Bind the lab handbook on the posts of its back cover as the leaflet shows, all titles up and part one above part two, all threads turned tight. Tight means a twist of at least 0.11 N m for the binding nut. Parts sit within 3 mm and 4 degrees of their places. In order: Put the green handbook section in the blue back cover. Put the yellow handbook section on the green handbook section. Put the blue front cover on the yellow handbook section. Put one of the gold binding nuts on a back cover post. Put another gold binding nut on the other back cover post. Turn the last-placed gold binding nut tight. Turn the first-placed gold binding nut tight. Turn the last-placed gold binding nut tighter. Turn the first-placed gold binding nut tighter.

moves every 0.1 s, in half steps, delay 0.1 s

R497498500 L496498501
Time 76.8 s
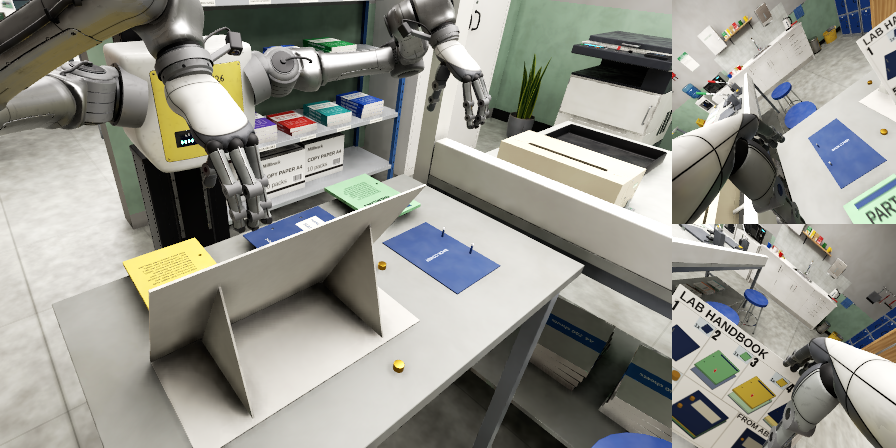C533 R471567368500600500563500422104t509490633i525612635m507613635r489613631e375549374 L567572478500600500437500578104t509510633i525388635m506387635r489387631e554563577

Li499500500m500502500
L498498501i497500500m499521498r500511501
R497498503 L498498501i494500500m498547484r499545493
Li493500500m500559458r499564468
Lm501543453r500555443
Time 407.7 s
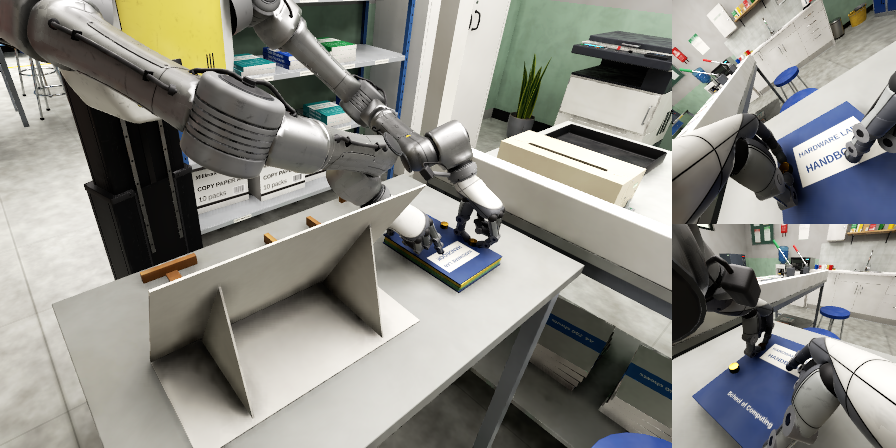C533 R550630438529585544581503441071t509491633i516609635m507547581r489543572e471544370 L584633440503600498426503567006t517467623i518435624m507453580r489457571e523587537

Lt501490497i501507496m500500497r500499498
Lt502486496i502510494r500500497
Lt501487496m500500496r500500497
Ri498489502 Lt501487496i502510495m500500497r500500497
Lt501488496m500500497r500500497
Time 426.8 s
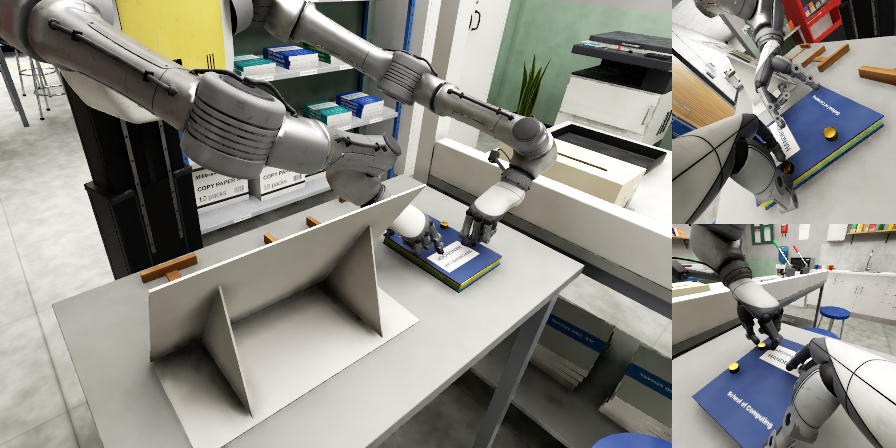C533 R550630438529585544581503441071t509491633i516608635m507547581r489543572e471544370 L584632439497600498579504561012t516470621i518430623m507453572r489455564e543562506

L498498501500484500500i500501500m500500505r500501505
L498498501500474500500
L498500501500470500500r500500502
L500500500500468500500e497506537
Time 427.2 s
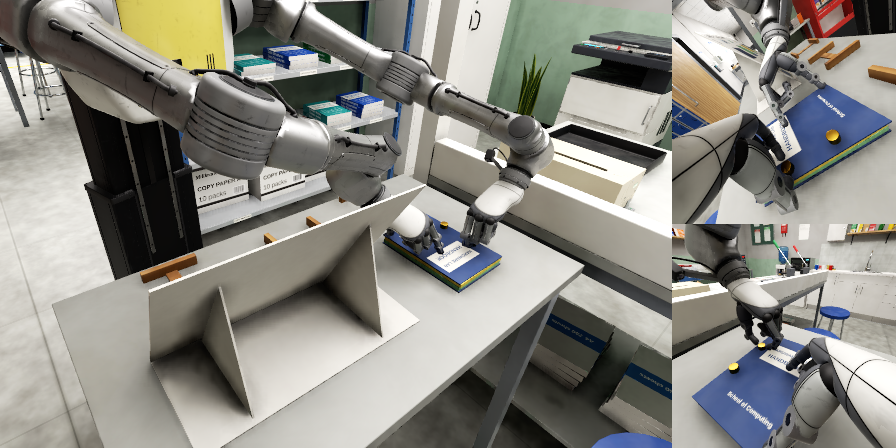C533 R550630438530585544581503441071t509491633i516608635m507547581r489543572e471544370 L584632439497600498572503569013t516470622i518429624m507453579r489457571e543563511

L499500498500468500500
L499498498499468498500
L497500500497468500500
L498498501498468501500
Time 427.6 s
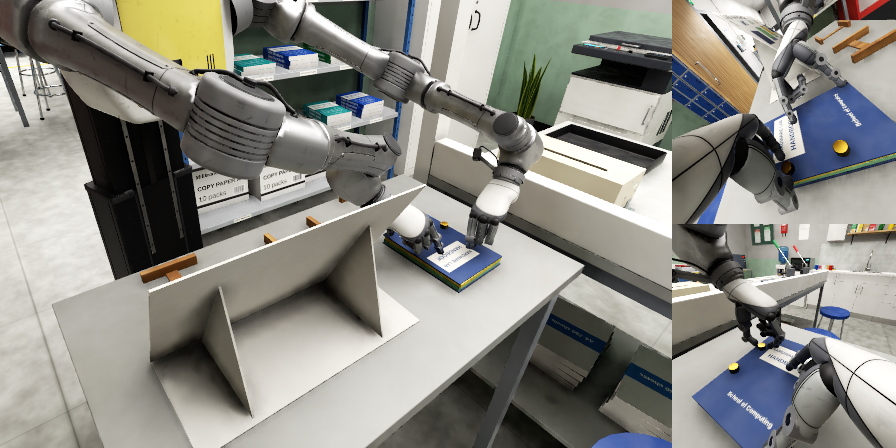C533 R550630438530585544581503441071t509491633i516608635m507547581r489543572e471544370 L584632439498600498552503585013t516470622i518429624m507454580r489456571e541565522

L498500501498468501500
L498500501499468498500
L497500500499468498500
L498500501500468500500
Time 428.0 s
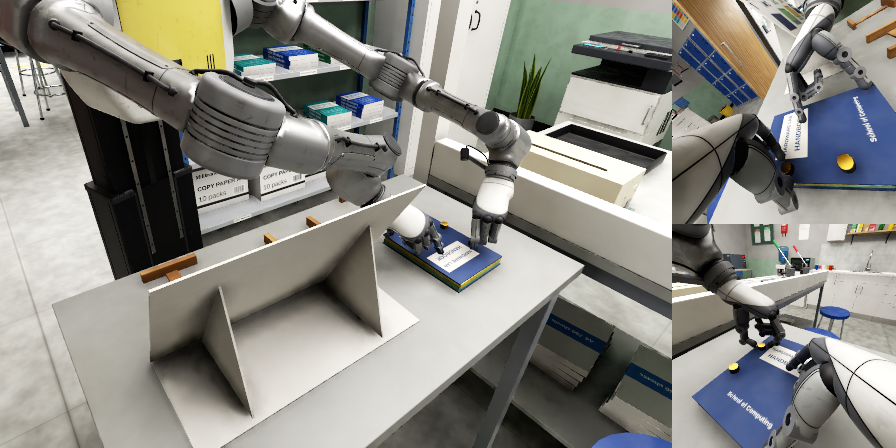C533 R550630438530585544581503441071t509491633i516608635m507547581r489543572e471544370 L584632439498600497534504594013t516470622i518429624m507454580r489456571e540566528

L499500498500468500500
L499500498500474500500e493500522
L499498498499484498500
hold
